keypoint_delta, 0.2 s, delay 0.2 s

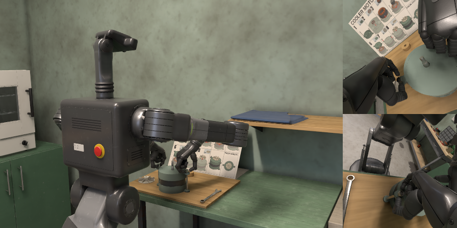R 58 491 1457, 0 100 1, -91 1 -41, 12, tips 17 28 106, 17 67 108, 6 44 74, -10 40 66, -21 39 60. L -74 491 1547, 0 100 1, -55 0 -83, 12, tips 18 -28 107, 17 -66 108, 6 -43 74, -10 -40 66, -21 -39 60. Base. Camera 595, 0 15 99, 100 2 0

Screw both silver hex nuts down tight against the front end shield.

R499500501494501507506501490t500499500i500499501m500500499r500500500l500500500 L499500499509500490493500507t500500500i500500500m500500499r500500499l500500500 B500500500
